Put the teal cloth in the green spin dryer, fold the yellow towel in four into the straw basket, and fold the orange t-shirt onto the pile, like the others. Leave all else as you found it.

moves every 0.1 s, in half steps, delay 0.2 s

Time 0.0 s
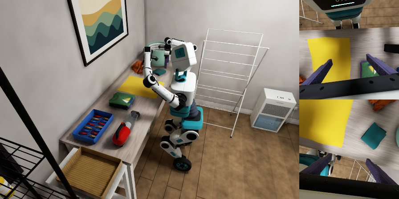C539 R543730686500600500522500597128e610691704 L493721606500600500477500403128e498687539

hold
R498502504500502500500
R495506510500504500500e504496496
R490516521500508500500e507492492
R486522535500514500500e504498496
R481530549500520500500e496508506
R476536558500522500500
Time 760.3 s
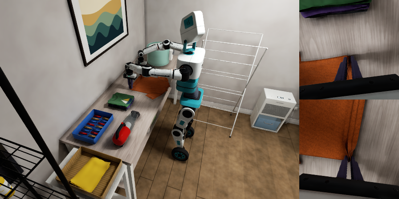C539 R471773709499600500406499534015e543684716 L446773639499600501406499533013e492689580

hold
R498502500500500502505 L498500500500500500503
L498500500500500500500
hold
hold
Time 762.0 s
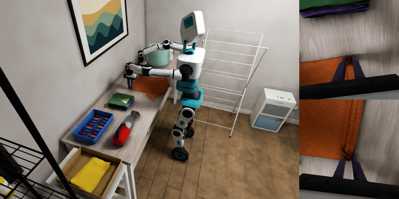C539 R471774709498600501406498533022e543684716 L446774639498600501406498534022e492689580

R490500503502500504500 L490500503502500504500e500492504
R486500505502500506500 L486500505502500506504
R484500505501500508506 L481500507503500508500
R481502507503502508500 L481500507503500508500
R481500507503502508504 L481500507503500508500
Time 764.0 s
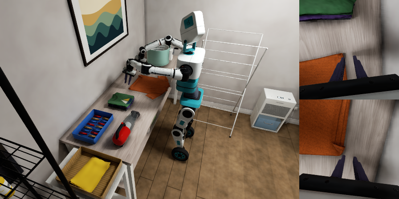C539 R462760712477597508409476533029e548673721 L437760642478597509408476532030e491680573

L500502500
L500500500
hold
hold
hold
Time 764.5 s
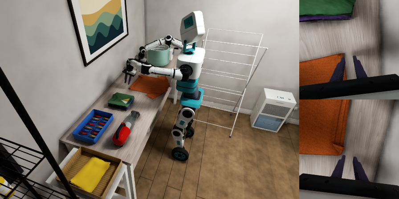C539 R462760712477597508409476533029e548673721 L437760642477597508409476532030e491680573

R500500500500502500500 L500500500500498500500
R502498498498504500504 L502500500500496498504
R504498496496508498500 L504498498500492496500
R506498496496514498500 L508498499502488496500e500492504
R506498494496516498500 L508498501502486496500
R504496494496516498500 L508496501500484496500
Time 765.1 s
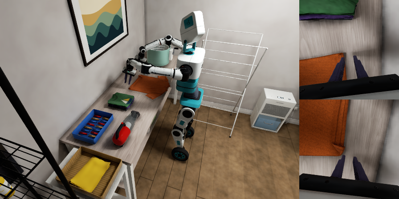C539 R463760711479597508411478540029e548673721 L438760642479597508406478527034e491679574

R504496494496514496500 L508496499500484494500
R506498494496514496500 L508498499502484494500
R506498494494516498500 L506500498502484494500
R506498494494516498500 L506498498502486494505
R506498496496516498505e496492494 L508498501502486496500
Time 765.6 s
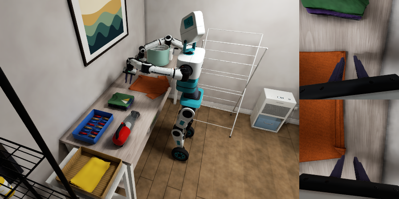C539 R464759710482598506417482553033e547673720 L440759642483598506402482512034e491679575

R506498494496516498503 L508498499500484496503
R507496492496516498500 L508496499500484494500
R506498494494514496505 L508496499502484494500
R504498494494514496500 L508498499502484496500
R506498494496516498503 L506498498500486496500
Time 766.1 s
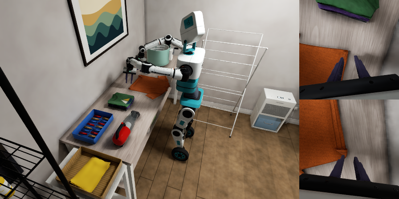C539 R466758708486599504426487566036e547672719 L443758641487599506401487496039e491679575

R507496492496516498500 L508498501500486494500
R506496494496516498500 L508498501502484494505
R504498494496514498500 L508498499502484494500
R504498494496514498500 L508498499502486494505
R506496494494516496500 L508498499500486496500
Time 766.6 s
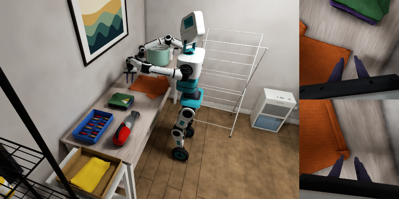C539 R468758706489599502437491577039e547672719 L445758641491599505402492482044e491679575

R506496494494516496504 L506496498500484496500
R506498494496516498500 L508496501502484494500e502490500
R506498494496516498500 L508496501502484494500e502490500
R506496494496514498500 L508498501502486496500e498498502
R504498494496514498506 L508498501500486496503
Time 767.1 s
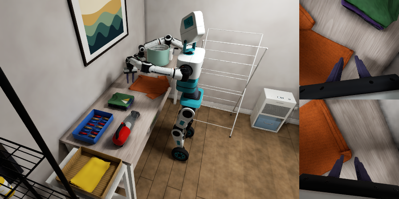C539 R469757705492600500448496585039e547671719 L447757641494600506405496468042e491678575

R507500492496516496500 L508500499500484496500
R507500490496516498500 L508500501502484496505
R505502490498516498500 L508502501500484496500
R505504490498516498500e498492494 L510504501500484498506
R505508488500516498500 L510508503500484498500
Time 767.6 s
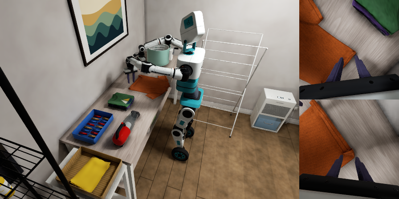C539 R471757703494600498461500592045e547671719 L449757641497600506411500455047e491678575

R507506488500516498505 L508508501498484498500
R507508488500516498500 L510508503498484498500
R505508490500516500503 L510508503498484500503
R505508488500514500500 L510508501500484500500
R507506488500514498504 L508506501500484498500
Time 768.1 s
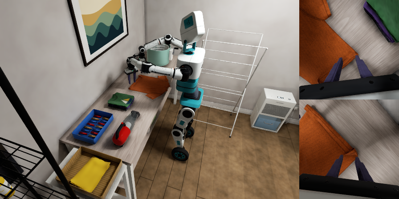C539 R472759699495600498477500597048e546670717 L452759642497600504420500440051e491678575

R507508486500516498500 L508506501498484498500
R507508488500516498500 L510508503498484500500
R507506488500516498500 L510508503498484500500
R505506486500516498500 L510506501500484498504
R505508486500516498500 L510508501500484498500
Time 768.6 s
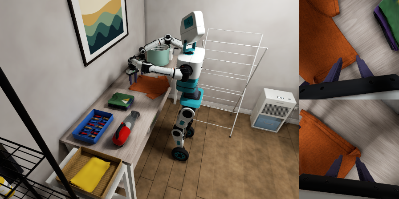C539 R474761697496600499490500600049e545670716 L454761642497600503429500430051e491678576

R507508488500516498503 L510508503500484498505
R507506488498516500500 L510506503498484500500
R505506488498516500500e500508504 L510506503498484500500e504490506
R505506488500516498500e498510502 L510506503500484498500e504494504
R507508488500516498500e496502496 L510508501500484498503
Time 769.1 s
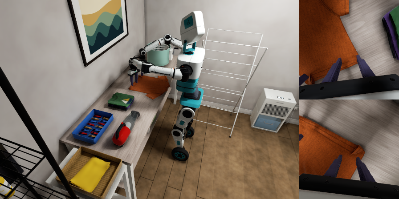C539 R476763693497600499507501600052e545670716 L457763643498600502442500419056e491678576

R507508488500516498500e496498494 L510508501498484498500
R505508488500516498505e498502496 L510506503498484500500
R505508488500516498500e496502494 L510506503500484500500
R505508488500514498503 L508508501500484498500
R505506486500514500500 L508508501498484498500
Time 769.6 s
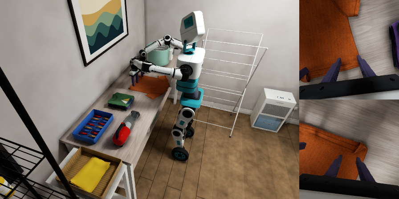C539 R477765690499600500521500598052e544671714 L459765643499600501453500412059e491678577

R507508488500516500500e500504502 L510508503498484498503
R505514492500514498500e498512500 L508516503500488500500
R505524492500510498500 L506526500500492500500
R502536494 L502534498
R500542498 L500538500500498500500
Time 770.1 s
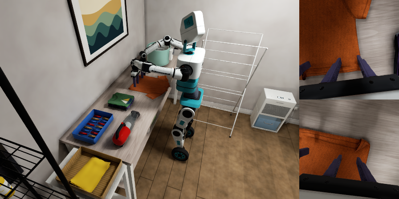C539 R478768687500600500533500594055e543673714 L461769644500600500465500406059e491680578

R500532502 L500532502
R500520500 L500522500
R500510500 L500510500
hold
hold
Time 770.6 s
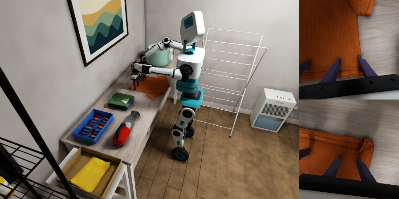C539 R479776687500600500533500594055e542677713 L461776644500600500466500406062e491684579

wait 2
R498500500
R498500502 L498500500
R498500502500500500505 L496500502
R496500502
R494500502500500502503 L496500502
R494500504 L494500502
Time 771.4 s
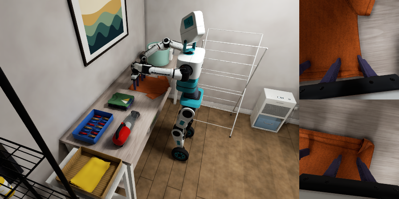C539 R478776687500600500533500594060e542678713 L461776644500600500466500406062e491684579

R494498506 L494500504
R492500505 L492500503500500502500
R492500503500500500503 L492500503
R492500503500500502500 L492500503502500502500
R490500505502500502505 L490500503
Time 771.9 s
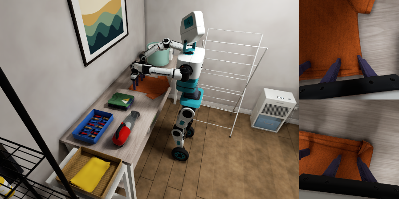C539 R476776688499600500533500594058e541679712 L459776644499600500466500406062e492685581

R489500507 L490500503
R490500505500500502500 L490500503500498502500
R490500505 L490500503
R489500507500500502504 L490500503
R490500505 L492500503
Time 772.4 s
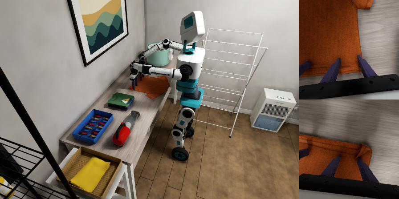C539 R474776690498600501533500594063e541680712 L456776645498600501466500406062e492686582

R488500505502500502500 L490500503502500502500
R490500503 L490500503
R490498505500500502504 L490500503500500502500
R490498505 L490500505500500502500
R492500505 L492500505
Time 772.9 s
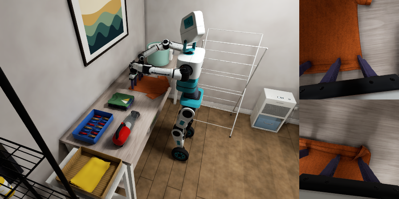C539 R470775691496600501533500594071e540681711 L454776646497600501467500406062e493687584

R492500503502500500500 L492500501
R494500504 L492500501
R494502504 L494500502
R496502504500500502505e496496496 L496500502500500502500
R496500502 L496500502
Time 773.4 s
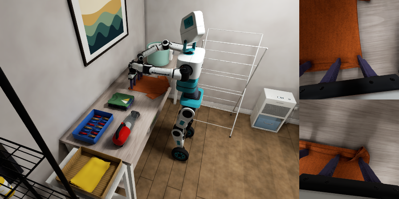C539 R468775692496600502533500594071e539682709 L452776647496600501467500406062e493688585

R496498502500500502503
L498500502
hold
hold
hold
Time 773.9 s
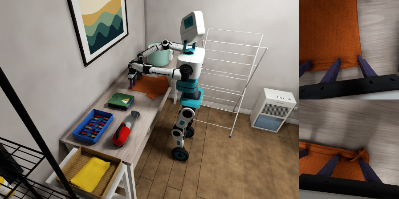C539 R468775693495600502533500594074e539681709 L451776648495600501466500406062e493688586

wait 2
R494502502500500500504 L494502500502500500500
R490504503500500500503 L490504501502500502500
R488504505502502502500 L488504503502500504500
R487502507502502504505 L488502505502500504500
R487500509502500504500 L486500505502500504500
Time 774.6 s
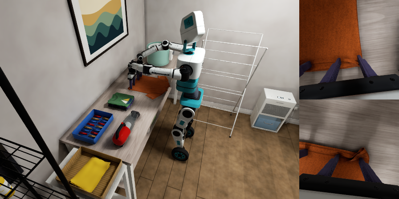C539 R466776693495600502533500594078e539683708 L449776648494600502466500406062e493688586

R485500507502500504504e500502496 L486498505502500506500e502494504
R485498507502500506500 L486498505502500506500e502492502
R485498507504500506505 L486498505502500506500e502496500
R485498507504500506500 L488500505502500504500e502502502
R488502505502500504500 L488502503502500504500e500502504
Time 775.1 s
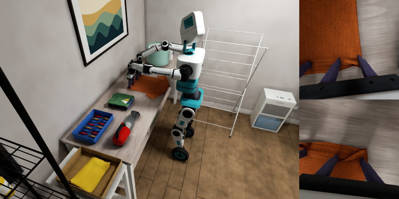C539 R463776696490599504534500594083e538683707 L446776649490599504466500406062e494688587

R487500509502500504500 L486500505502500506500
R485498507502500506505 L488498505502500506500
R485498507 L488498505502500504500
R490500505502500504500 L488500503502500504500
R494502502
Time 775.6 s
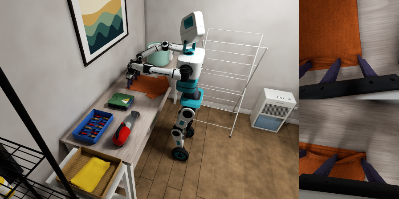C539 R459776697485599505534500594088e538684707 L442776650485599505466500406062e494688588

R498500502
hold
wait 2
R496498502500500502500 L496500502502500502500
R492498503502500504500 L492500503502500504500
R488500503502500506500 L490500505502500506500
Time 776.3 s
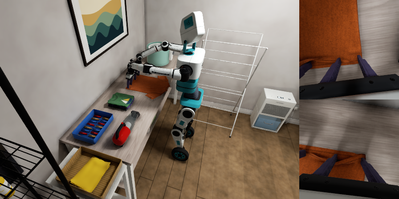C539 R458776698484599506534500594088e538684707 L441776651483598506466500406062e494688588

R488500503502498506500e505510510 L488500505502500506500
R488498505502498506500e503508508 L488498505502500506500
R488500505501500508500 L488498505502500506500
R486500505501500508500 L488500505502500506500
R485498507504500506500 L484498505504500506500
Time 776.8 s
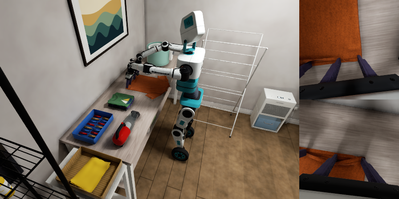C539 R455775699478597507533500594088e539685708 L438775652478597508466500406062e494688588

R485496507504500506500 L484498505504500506500
R484498505502500506500 L484498505502500506500
R484498505502500506500 L486498505502500506500
R486498505502500506497 L486498505502500506497
R490492505502500506500 L486494503502500506496
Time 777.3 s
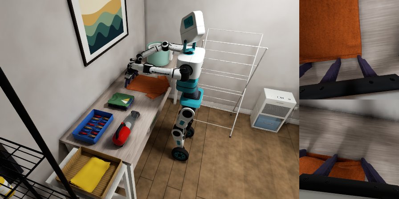C539 R450775701473596509533500594088e538685708 L434775654473596510466500406062e494688589

R492488505502500504491 L490488503502500504507
R496484506502500502493 L494484502
R498482504502500502495 L496482498500500502500
R500482504 L498480498
R500482506500500502492 L498478500
